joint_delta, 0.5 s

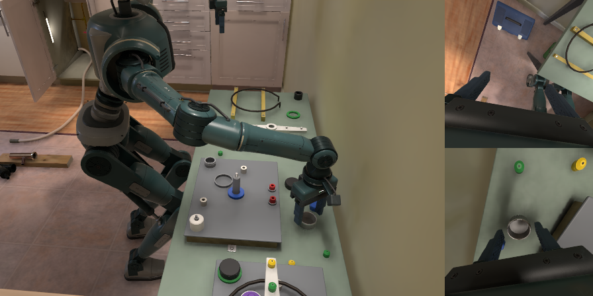R joints 89 67 -106 61 -82 75 -117, 477 -559 38, 0 0 -100, -94 -34 0, 62. L joints -17 114 26 106 114 -90 25, 387 402 250, 0 0 -100, 0 -100 0, 110. Torso joints 272. Base. Camera 145 -1172 741, 13 80 -59, 99 -16 0

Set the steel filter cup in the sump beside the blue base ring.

R481493500491505482496500 B500500500
